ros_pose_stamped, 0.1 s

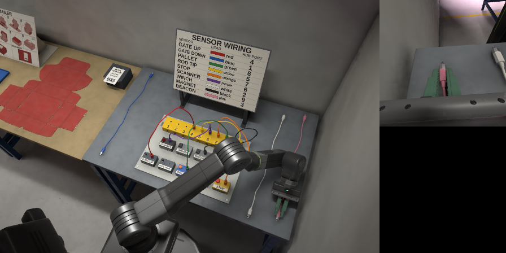R 342 -509 837, -82 2 -57, 2 100 0, 13. Base. Camera -119 -367 2116, 49 24 -84, 34 -94 -6
pose: {position: {x: 0.3422, y: -0.5090, z: 0.8370}, orientation: {x: -0.011, y: -0.886, z: -0.007, w: 0.463}}
gripper: {position: 0.0127}
base: {forward: 0.0000, left: 0.0000, turn_left: 0.000}

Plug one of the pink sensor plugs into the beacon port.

pose: {position: {x: 0.3524, y: -0.4895, z: 0.8702}, orientation: {x: 0.015, y: -0.897, z: -0.017, w: 0.441}}
gripper: {position: 0.0002}
